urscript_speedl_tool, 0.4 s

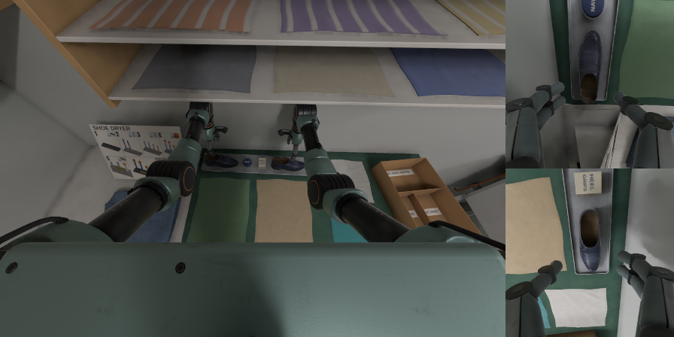R 192 675 488, 0 100 0, 5 0 100, 81, tips 0 -50 146, 12 48 147, -12 48 147. L -192 676 512, 0 100 0, -7 0 -100, 72, tips 0 44 146, 12 -45 147, -12 -44 147. Base. Head 0 60. Camera 838, 0 87 49, 100 0 0

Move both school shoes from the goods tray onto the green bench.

speedl(in_tool([-0.001, 0.000, 0.000, 0.00, 0.00, 0.00]), a=5) # right
rq_move(83) # right
set_thumb([0.000, 0.000, 0.000]) # right
set_index([0.000, 0.000, 0.000]) # right
set_middle([0.000, 0.000, 0.000]) # right
speedl(in_tool([0.000, -0.001, -0.001, -0.01, 0.00, 0.00]), a=5) # left
rq_move(84) # left
set_thumb([0.000, 0.023, -0.001]) # left
set_index([0.000, -0.017, -0.002]) # left
set_middle([0.000, -0.017, -0.002]) # left
set_base([0.000, 0.000, 0.000])
set_head([0.00, 0.00])
